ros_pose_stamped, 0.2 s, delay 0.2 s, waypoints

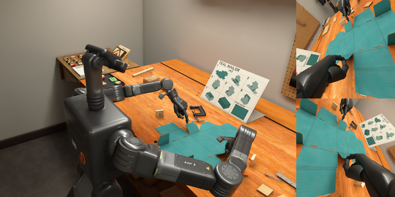R 577 -197 62, 1 -8 -100, 53 85 -7, 0, tips 32 78 95, 26 103 124, 6 40 64, -9 38 59, -22 37 55. L 589 235 62, 2 9 -100, -47 88 7, 0, tips 33 -78 94, 26 -106 123, 6 -40 64, -10 -38 58, -22 -38 54. Base. Camera -318 -867 934, 47 75 -46, 85 -53 0
right_pose: {position: {x: 0.5774, y: -0.1967, z: 0.0616}, orientation: {x: 0.273, y: 0.961, z: -0.040, w: 0.015}}
right_gripper: {position: 0.0000}
right_thumb: {thumb_x: 0.0323, thumb_y: 0.0782, thumb_z: 0.0948}
right_index: {index_x: 0.0260, index_y: 0.1033, index_z: 0.1235}
right_middle: {middle_x: 0.0056, middle_y: 0.0399, middle_z: 0.0641}
right_ring: {ring_x: -0.0094, ring_y: 0.0378, ring_z: 0.0586}
right_little: {little_x: -0.0220, little_y: 0.0374, little_z: 0.0550}
left_pose: {position: {x: 0.5887, y: 0.2346, z: 0.0617}, orientation: {x: -0.244, y: 0.969, z: 0.040, w: 0.020}}
left_gripper: {position: 0.0000}
left_thumb: {thumb_x: 0.0331, thumb_y: -0.0781, thumb_z: 0.0945}
left_index: {index_x: 0.0261, index_y: -0.1060, index_z: 0.1226}
left_middle: {middle_x: 0.0055, middle_y: -0.0400, middle_z: 0.0637}
left_ring: {ring_x: -0.0098, ring_y: -0.0380, ring_z: 0.0583}
left_little: {little_x: -0.0221, little_y: -0.0376, little_z: 0.0543}
base: {forward: 0.0000, left: 0.0000, turn_left: 0.000}

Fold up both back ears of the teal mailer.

right_pose: {position: {x: 0.5757, y: -0.1963, z: 0.0617}, orientation: {x: 0.273, y: 0.962, z: -0.018, w: 0.009}}
right_thumb: {thumb_x: 0.0327, thumb_y: 0.0791, thumb_z: 0.0954}
right_index: {index_x: 0.0331, index_y: 0.1184, index_z: 0.1168}
right_middle: {middle_x: 0.0055, middle_y: 0.0400, middle_z: 0.0645}
right_ring: {ring_x: -0.0094, ring_y: 0.0378, ring_z: 0.0585}
right_little: {little_x: -0.0217, little_y: 0.0367, little_z: 0.0556}
left_pose: {position: {x: 0.5881, y: 0.2354, z: 0.0618}, orientation: {x: -0.243, y: 0.970, z: 0.022, w: 0.009}}
left_thumb: {thumb_x: 0.0333, thumb_y: -0.0789, thumb_z: 0.0943}
left_index: {index_x: 0.0326, index_y: -0.1193, index_z: 0.1175}
left_middle: {middle_x: 0.0055, middle_y: -0.0401, middle_z: 0.0636}
left_ring: {ring_x: -0.0098, ring_y: -0.0373, ring_z: 0.0590}
left_little: {little_x: -0.0219, little_y: -0.0374, little_z: 0.0542}
base: {forward: 0.0001, left: 0.0005, turn_left: 0.000}
